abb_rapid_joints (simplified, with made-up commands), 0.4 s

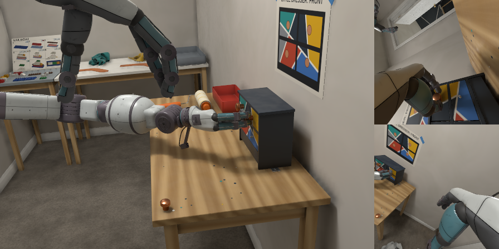R joints 148 57 -72 111 84 -97 52, 687 -249 414, 0 0 -100, 100 0 0, 119, tips 21 -14 152, 30 130 154, 6 130 155. L joints 94 50 -63 90 68 11 -72, 995 216 153, 100 0 0, 0 94 -34, 19, tips 21 -38 153, 34 -77 155, 9 -77 155. Torso joints 275. Base. Camera 749 -716 536, 7 92 -38, 99 -10 -7
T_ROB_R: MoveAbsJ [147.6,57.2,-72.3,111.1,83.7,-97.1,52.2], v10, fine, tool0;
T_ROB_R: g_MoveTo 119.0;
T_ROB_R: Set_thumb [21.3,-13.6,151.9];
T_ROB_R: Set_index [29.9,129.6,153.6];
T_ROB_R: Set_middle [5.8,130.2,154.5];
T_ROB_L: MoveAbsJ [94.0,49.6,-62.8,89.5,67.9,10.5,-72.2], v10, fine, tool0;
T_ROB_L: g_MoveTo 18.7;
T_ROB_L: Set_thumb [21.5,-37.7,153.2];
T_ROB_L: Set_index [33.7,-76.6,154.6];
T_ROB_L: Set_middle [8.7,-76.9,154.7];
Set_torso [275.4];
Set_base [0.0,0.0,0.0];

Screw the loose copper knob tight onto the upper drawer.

T_ROB_R: MoveAbsJ [147.6,57.2,-72.3,111.0,83.7,-97.1,52.2], v10, fine, tool0;
T_ROB_R: Set_thumb [21.2,-13.5,151.9];
T_ROB_L: MoveAbsJ [102.0,51.6,-70.2,91.0,60.5,-0.3,-75.4], v80, fine, tool0;
T_ROB_L: g_MoveTo 0.8;
T_ROB_L: Set_thumb [23.9,-62.6,144.8];
T_ROB_L: Set_index [31.6,-66.0,150.6];
T_ROB_L: Set_middle [7.8,-65.9,149.1];
Set_base [0.0,-0.1,0.0];
